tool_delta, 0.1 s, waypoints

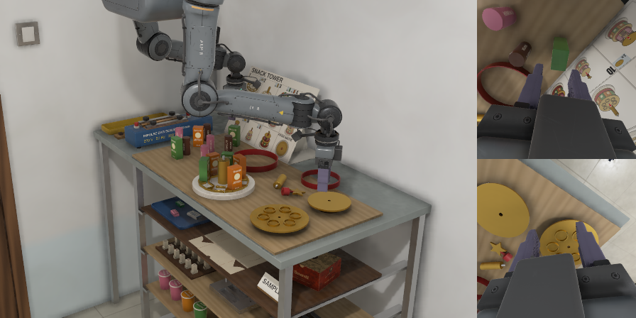R 252 777 1713, 0 100 0, -23 0 -97, 57. L -7 797 2383, 0 100 0, 49 0 87, 40. Base. Camera 935, 0 38 92, 100 -1 0

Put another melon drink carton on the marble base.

R500500499500501500500 L505504500500500499500 B500500500
